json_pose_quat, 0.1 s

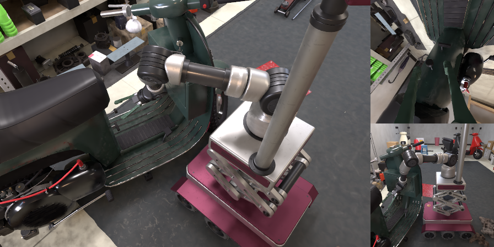R 663 228 556, 60 47 -65, -79 28 -54, 64. Camera -135 646 1613, 39 -44 -81, -75 -66 0
{"arm": {"position": [0.663, 0.228, 0.556], "rotation": [0.419, -0.600, 0.681, -0.027], "gripper": 0.064}}

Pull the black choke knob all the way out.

{"arm": {"position": [0.631, 0.229, 0.580], "rotation": [0.414, -0.603, 0.680, -0.044], "gripper": 0.082}}
